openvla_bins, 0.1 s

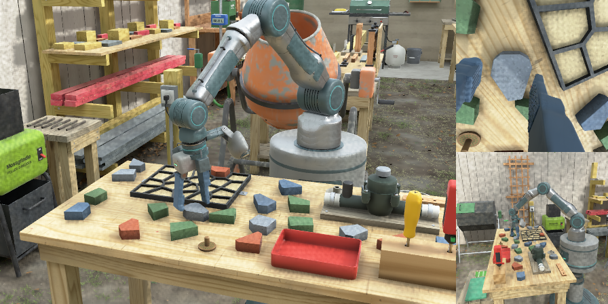R -67 128 1403, 13 91 40, 85 -31 42, 65. Base. Camera 625, -1 -95 -33

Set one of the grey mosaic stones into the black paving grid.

128 131 129 128 128 128 183 128 128 128
